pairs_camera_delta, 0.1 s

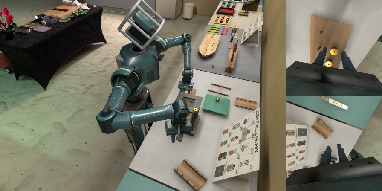R 158 211 909, 4 74 67, -99 10 -6, 21. L 340 -6 1567, 4 75 66, -95 -19 27, 46. Base. Camera 1086, -4 -75 -66

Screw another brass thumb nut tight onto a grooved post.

R: position x=+0 y=+0 z=+0 | L: position x=+1 y=+11 z=+9 rotation rx=-0.3 ry=-0.1 rz=-0.2 | base forward=+0 left=+0 turn_left=+0.0
